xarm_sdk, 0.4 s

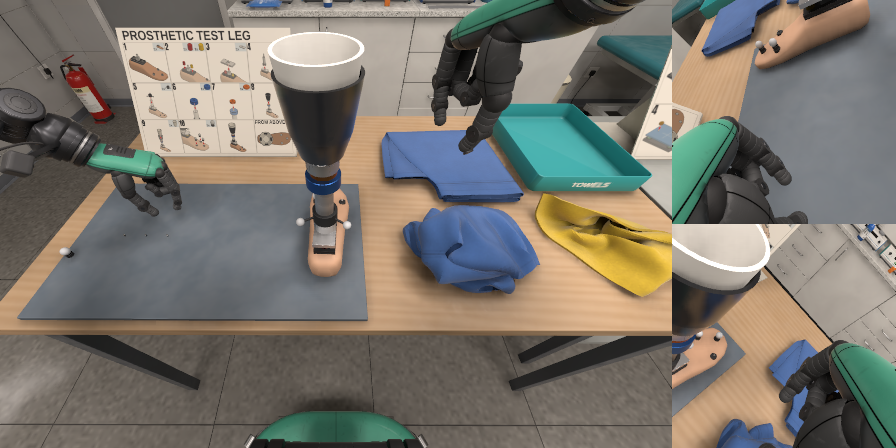R 418 -130 1106, -1 0 -100, 97 26 -1, 24, tips 15 20 124, 15 74 125, 6 44 74, -10 40 66, -22 39 59. L 509 336 879, -11 -6 -99, -37 93 -2, 14, tips 15 -26 124, 15 -67 126, 7 -44 74, -10 -40 66, -22 -39 60. Base. Head 0 42. Camera 147 0 1267, 64 0 -77, 0 -100 0
right.set_servo_cartesian([418.1, -129.6, 1105.7, -179.6, -0.1, 105.2])
right.set_gripper_position(216)
right.move_thumb(15.0, 19.5, 124.1)
right.move_index(15.0, 74.3, 125.2)
right.move_middle(6.2, 43.6, 74.0)
right.move_ring(-9.7, 40.4, 65.5)
right.move_little(-21.6, 39.2, 59.1)
left.set_servo_cartesian([509.4, 336.4, 878.9, -178.9, -7.1, -158.3])
left.set_gripper_position(125)
left.move_thumb(14.8, -26.2, 124.5)
left.move_index(15.0, -67.1, 125.7)
left.move_middle(6.5, -43.5, 74.0)
left.move_ring(-9.9, -40.5, 66.1)
left.move_little(-21.6, -39.2, 59.8)
base.move(0.0, 0.0, 0.0)
head.move(0.0, 41.9)

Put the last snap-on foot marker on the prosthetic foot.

right.set_servo_cartesian([418.1, -129.4, 1105.6, -179.6, 0.0, 105.2])
right.set_gripper_position(218)
right.move_thumb(14.7, 19.2, 123.9)
right.move_index(14.3, 74.2, 125.9)
right.move_middle(6.1, 43.2, 73.3)
right.move_ring(-9.8, 40.7, 64.9)
right.move_little(-21.4, 39.2, 59.2)
left.set_servo_cartesian([481.1, 437.7, 872.3, -180.0, -9.9, -154.4])
left.move_thumb(14.8, -26.5, 124.2)
left.move_index(14.9, -67.3, 125.7)
left.move_middle(6.5, -43.4, 74.0)
left.move_ring(-9.9, -40.5, 66.2)
left.move_little(-21.4, -39.3, 59.8)
base.move(-0.1, 0.0, 0.0)
